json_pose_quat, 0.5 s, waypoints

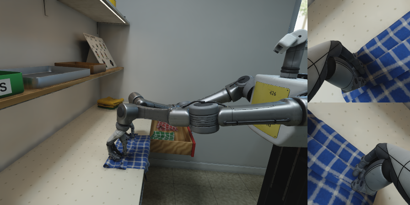R 763 -216 831, -38 2 -93, 93 -3 -38, 8, tips 17 38 135, 25 63 135, 7 63 135, -12 63 132. L 784 -17 831, -38 4 -92, -92 9 38, 8, tips 17 -39 135, 25 -63 135, 6 -62 135, -11 -64 131. Base. Camera 681 741 1313, -5 -96 -26, -100 3 7
{"right": {"position": [0.763, -0.216, 0.831], "rotation": [0.139, -0.705, -0.683, 0.132], "gripper": 0.008, "thumb": [0.017, 0.038, 0.135], "index": [0.025, 0.063, 0.135], "middle": [0.007, 0.063, 0.135], "ring": [-0.012, 0.063, 0.132]}, "left": {"position": [0.784, -0.017, 0.831], "rotation": [0.130, 0.660, -0.726, -0.145], "gripper": 0.008, "thumb": [0.017, -0.039, 0.135], "index": [0.025, -0.063, 0.135], "middle": [0.006, -0.062, 0.135], "ring": [-0.011, -0.064, 0.131]}, "base": [0.000, 0.000, 0.000]}

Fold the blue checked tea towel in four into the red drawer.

{"right": {"position": [0.758, -0.216, 0.824], "ring": [-0.012, 0.064, 0.132]}, "left": {"position": [0.779, -0.016, 0.826], "rotation": [0.131, 0.660, -0.725, -0.145], "gripper": 0.007, "thumb": [0.016, -0.038, 0.135], "index": [0.025, -0.062, 0.136], "middle": [0.006, -0.062, 0.136]}}
